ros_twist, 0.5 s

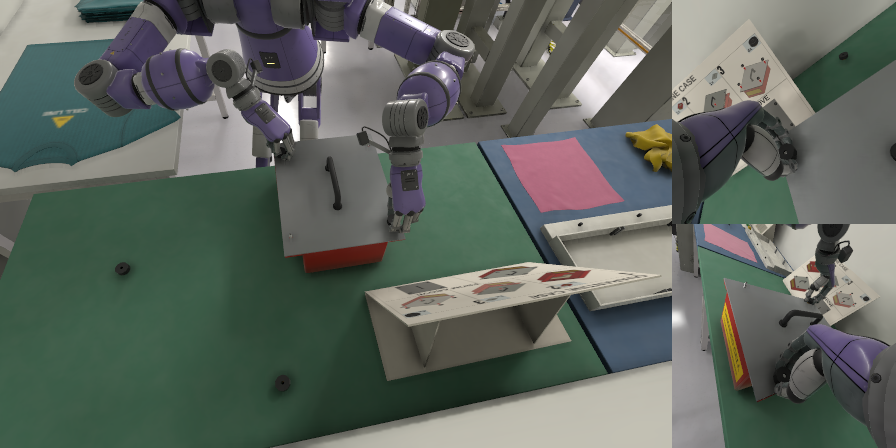R 372 85 122, -1 1 -100, 51 86 0, 20, tips 11 29 124, 24 63 125, 7 65 125, -10 41 61. L 557 375 122, 0 0 -100, -97 -25 0, 20, tips 17 -26 124, 24 -62 125, 7 -60 125, -10 -41 64. Base. Camera 965 263 731, -54 -2 -84, -8 100 2

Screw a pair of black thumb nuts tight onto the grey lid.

right_twist: {linear: {x: -0.001, y: -0.001, z: 0.002}, angular: {x: -0.01, y: 0.00, z: -0.57}}
right_gripper: {position: 0.004}
right_thumb: {thumb_x: 0.006, thumb_y: 0.001, thumb_z: -0.001}
right_index: {index_x: 0.000, index_y: 0.000, index_z: 0.000}
right_middle: {middle_x: 0.000, middle_y: 0.000, middle_z: 0.000}
right_ring: {ring_x: 0.000, ring_y: 0.002, ring_z: -0.008}
left_twist: {linear: {x: 0.000, y: 0.001, z: 0.001}, angular: {x: 0.00, y: 0.01, z: -0.57}}
left_gripper: {position: 0.003}
left_thumb: {thumb_x: 0.001, thumb_y: -0.007, thumb_z: -0.006}
left_index: {index_x: -0.001, index_y: 0.004, index_z: -0.002}
left_middle: {middle_x: 0.000, middle_y: 0.003, middle_z: -0.003}
left_ring: {ring_x: 0.000, ring_y: -0.002, ring_z: -0.009}
cmd_vel: {linear: {x: 0.000, y: 0.000}, angular: {z: 0.000}}
